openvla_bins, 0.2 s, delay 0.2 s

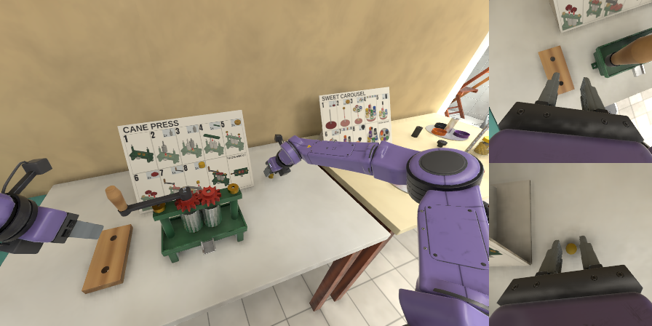R 112 35 798, -23 37 90, 90 -27 34, 36. L -340 141 404, 9 44 90, 98 11 -15, 42. Base. Camera 539, 0 -80 -60

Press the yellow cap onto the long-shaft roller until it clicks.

128 128 128 128 128 128 0 128 128 128 128 128 128 114 128 128 128
